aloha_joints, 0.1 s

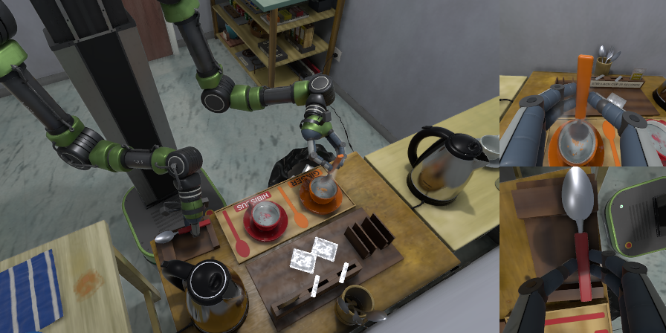R joints -41 4 100 -36 -85 -135, 448 -2 34, -4 -17 -99, -98 18 1, 11, tips 0 -14 145, 12 15 146, -12 14 147. L joints 44 7 101 77 -100 29, 579 403 201, 92 -18 -34, -19 -98 0, 11, tips 0 14 145, 12 -15 147, -12 -15 147. Torso joints 576. Base. Camera 895 -50 865, -52 30 -80, 53 85 -3
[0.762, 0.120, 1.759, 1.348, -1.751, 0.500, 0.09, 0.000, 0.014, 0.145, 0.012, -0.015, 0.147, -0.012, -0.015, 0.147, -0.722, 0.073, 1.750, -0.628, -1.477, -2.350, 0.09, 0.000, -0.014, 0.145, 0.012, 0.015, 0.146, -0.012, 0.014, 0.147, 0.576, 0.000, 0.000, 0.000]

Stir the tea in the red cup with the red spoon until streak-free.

[0.762, 0.120, 1.760, 1.348, -1.751, 0.500, 0.00, 0.000, -0.001, 0.138, 0.012, 0.000, 0.141, -0.012, -0.001, 0.141, -0.726, 0.077, 1.792, -0.631, -1.511, -2.371, 0.00, 0.000, 0.002, 0.138, 0.012, 0.003, 0.142, -0.012, 0.001, 0.141, 0.576, 0.000, 0.000, 0.000]
